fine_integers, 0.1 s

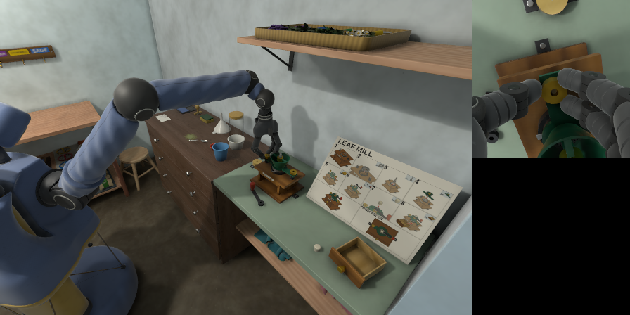R 371 -1002 128, 4 -8 -100, 50 -86 9, 16, tips 0 -21 176, 15 15 177, -15 21 178. Base. Camera -510 -1015 699, 82 14 -56, 16 -99 -2
37144,-100239,12824,29444,7990,305,1627,0,-2071,17590,1517,1545,17714,-1517,2069,17822,0,0,0

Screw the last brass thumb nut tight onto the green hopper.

36937,-100410,12835,29499,7770,288,2230,0,-2371,17590,1517,2045,17714,-1517,2369,17822,-7,-1,3
